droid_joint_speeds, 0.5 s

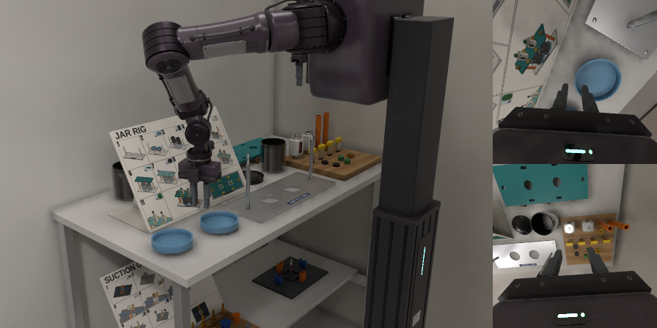R joints 128 60 -136 96 -76 16 -59, 482 -387 290, 0 0 -100, 0 -100 0, 50. L joints 83 50 -124 104 -52 -14 -109, 386 246 48, 0 0 -100, -94 -35 0, 25. Torso joints 865. Base. Camera -617 1229 653, 61 -72 -33, -76 -65 0

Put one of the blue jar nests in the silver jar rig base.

[0.00, 0.00, 0.00, 0.00, 0.00, 0.00, 0.00, 0.55, -0.21, -0.13, -0.03, -0.24, 0.21, -0.02, -0.09, 0.77, 0.000, 0.000, 0.000, 0.000]
